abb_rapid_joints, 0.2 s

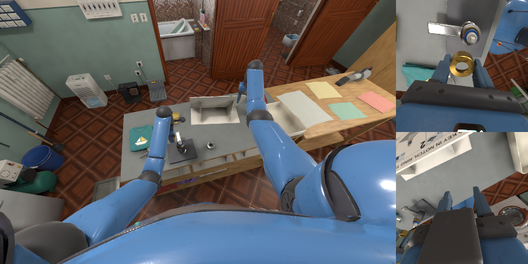R joints 17 57 47 0 -104 1, 692 -405 299, 0 0 -100, -31 -95 0, 49. L joints -16 25 86 0 -111 109, 558 79 194, 0 0 -100, -100 -6 0, 48. Torso joints 805. Base. Camera 101 -12 899, 55 -9 -83, -16 -99 0
T_ROB_R: MoveAbsJ [17.2,56.8,47.2,0.0,-104.2,1.2], vmax, fine, tool0;
T_ROB_R: g_MoveTo 48.5;
T_ROB_L: MoveAbsJ [-16.0,25.2,86.1,-0.2,-111.3,109.2], vmax, fine, tool0;
T_ROB_L: g_MoveTo 48.1;
Set_torso [804.8];
Set_base [0.0,0.0,0.0];

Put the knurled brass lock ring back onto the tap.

T_ROB_L: MoveAbsJ [-17.7,25.3,86.1,0.3,-111.3,130.0], vmax, fine, tool0;
T_ROB_L: g_MoveTo 38.6;
Set_base [0.1,0.0,0.0];
